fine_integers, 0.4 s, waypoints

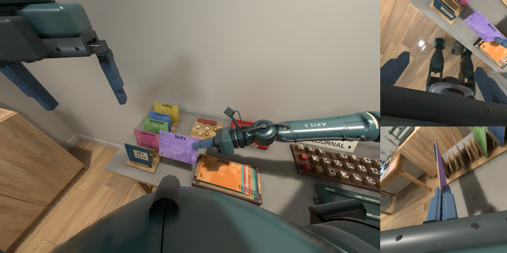R 360 -70 163, 21 89 -41, 82 -39 -43, 1. L 321 145 400, 0 0 -100, 0 -100 0, 110. Base. Head -8 47. Camera 108 -11 528, 68 -10 -73, -14 -99 0
36023,-7026,16250,-19039,-8623,-8301,96,32127,14474,39959,31390,17,-14,11000,0,0,0,-1404,8125

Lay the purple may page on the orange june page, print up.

33869,-13204,15643,-18789,-4853,-4628,0,32137,14479,39958,31398,17,-8,11000,-2,12,-1,-1404,8126
